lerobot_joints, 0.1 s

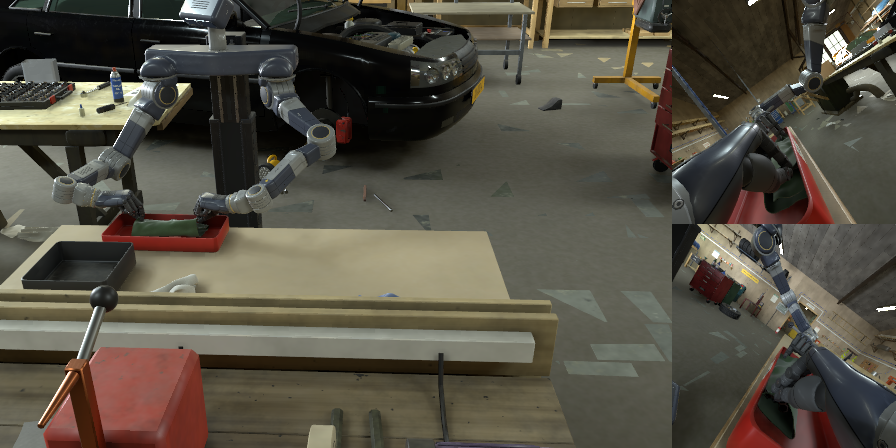R joints 43 46 -43 54 98 -109 -93, 468 -202 872, -12 53 -84, -11 83 55, 0, tips 15 43 126, 25 48 125, 7 51 127, -10 43 56, -22 41 51. L joints 33 69 -105 62 -20 63 75, 467 -5 868, -15 -58 -80, 13 79 -60, 0, tips 13 -41 124, 17 -50 125, 7 -45 63, -10 -41 57, -21 -40 52. Torso joints 559. Base. Camera 2356 537 1744, -90 -5 -43, -5 100 -1
{"right_j1.pos": 43.4, "right_j2.pos": 45.9, "right_j3.pos": -42.6, "right_j4.pos": 54.3, "right_j5.pos": 98.4, "right_j6.pos": -108.8, "right_j7.pos": -93.4, "right_grip.pos": 0, "right_thumb_x.pos": 15.0, "right_thumb_y.pos": 42.5, "right_thumb_z.pos": 125.6, "right_index_x.pos": 24.8, "right_index_y.pos": 47.6, "right_index_z.pos": 124.9, "right_middle_x.pos": 7.4, "right_middle_y.pos": 51.4, "right_middle_z.pos": 127.3, "right_ring_x.pos": -10.3, "right_ring_y.pos": 42.8, "right_ring_z.pos": 55.7, "right_little_x.pos": -22.0, "right_little_y.pos": 41.5, "right_little_z.pos": 50.7, "left_j1.pos": 32.6, "left_j2.pos": 68.7, "left_j3.pos": -104.7, "left_j4.pos": 62.1, "left_j5.pos": -20.4, "left_j6.pos": 63.1, "left_j7.pos": 75.0, "left_grip.pos": 0, "left_thumb_x.pos": 13.0, "left_thumb_y.pos": -41.5, "left_thumb_z.pos": 124.4, "left_index_x.pos": 16.9, "left_index_y.pos": -50.3, "left_index_z.pos": 125.3, "left_middle_x.pos": 6.5, "left_middle_y.pos": -44.5, "left_middle_z.pos": 63.1, "left_ring_x.pos": -9.8, "left_ring_y.pos": -41.3, "left_ring_z.pos": 56.9, "left_little_x.pos": -21.3, "left_little_y.pos": -40.2, "left_little_z.pos": 51.8, "t1.pos": 559.3, "forward.pos": 0.0, "left.pos": 0.0, "turn_left.pos": 0.0}

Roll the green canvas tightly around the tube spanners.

{"right_j1.pos": 43.6, "right_j2.pos": 46.0, "right_j3.pos": -42.2, "right_j4.pos": 54.9, "right_j5.pos": 98.6, "right_j6.pos": -108.5, "right_j7.pos": -92.3, "right_grip.pos": 0, "right_thumb_x.pos": 19.0, "right_thumb_y.pos": 76.2, "right_thumb_z.pos": 109.7, "right_index_x.pos": 18.5, "right_index_y.pos": 34.0, "right_index_z.pos": 118.8, "right_middle_x.pos": 3.9, "right_middle_y.pos": 33.0, "right_middle_z.pos": 117.0, "right_ring_x.pos": -10.7, "right_ring_y.pos": 42.6, "right_ring_z.pos": 55.5, "right_little_x.pos": -21.5, "right_little_y.pos": 41.2, "right_little_z.pos": 51.0, "left_j1.pos": 33.3, "left_j2.pos": 70.0, "left_j3.pos": -104.9, "left_j4.pos": 64.0, "left_j5.pos": -20.7, "left_j6.pos": 61.1, "left_j7.pos": 76.6, "left_grip.pos": 1, "left_thumb_x.pos": 18.4, "left_thumb_y.pos": -70.4, "left_thumb_z.pos": 110.1, "left_index_x.pos": 22.3, "left_index_y.pos": -22.6, "left_index_z.pos": 110.3, "left_middle_x.pos": 6.2, "left_middle_y.pos": -45.0, "left_middle_z.pos": 63.0, "left_ring_x.pos": -9.9, "left_ring_y.pos": -41.4, "left_ring_z.pos": 56.8, "left_little_x.pos": -21.3, "left_little_y.pos": -41.2, "left_little_z.pos": 50.8, "t1.pos": 559.3, "forward.pos": 0.1, "left.pos": -0.3, "turn_left.pos": 0.0}
